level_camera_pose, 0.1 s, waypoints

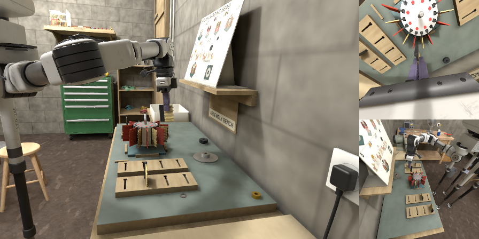R -44 159 826, 8 99 7, 10 -8 99, 2. Base. Camera 377, 1 24 97, 100 -3 0
R489540456508599507510492599002 B500500500

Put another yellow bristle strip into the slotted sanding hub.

R483540471503599515453488588000 B501500500
